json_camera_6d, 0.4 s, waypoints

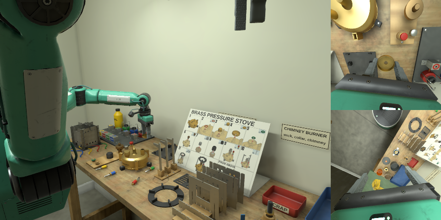R 144 -158 404, 4 97 23, 10 -24 97, 110. L -110 145 1337, 4 97 24, -51 -18 84, 49. Base. Camera 548, -4 -97 -23
{"right": {"position": [0.144, -0.158, 0.404], "rotation": [-0.994, 0.014, 0.105, 0.099, -0.235, 0.967], "gripper": 0.110}, "left": {"position": [-0.110, 0.145, 1.337], "rotation": [-0.857, 0.159, -0.490, -0.513, -0.181, 0.839], "gripper": 0.049}, "base": [0.000, 0.000, 0.000]}

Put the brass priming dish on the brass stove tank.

{"right": {"position": [0.144, -0.158, 0.405], "rotation": [-0.994, 0.013, 0.105, 0.099, -0.236, 0.967], "gripper": 0.110}, "left": {"position": [-0.153, 0.139, 1.188], "rotation": [-0.912, 0.131, -0.390, -0.409, -0.193, 0.892], "gripper": 0.041}, "base": [0.000, 0.000, 0.000]}
